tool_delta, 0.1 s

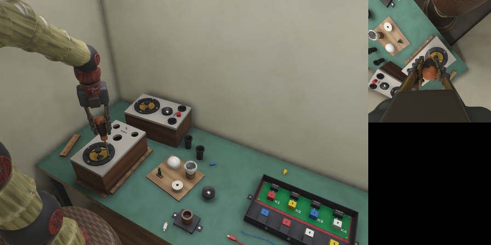R -298 658 738, -2 100 1, -95 -2 -32, 31. Base. Camera 954, 0 65 76, 100 0 0

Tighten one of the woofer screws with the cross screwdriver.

R499500496500500512470 B500500500
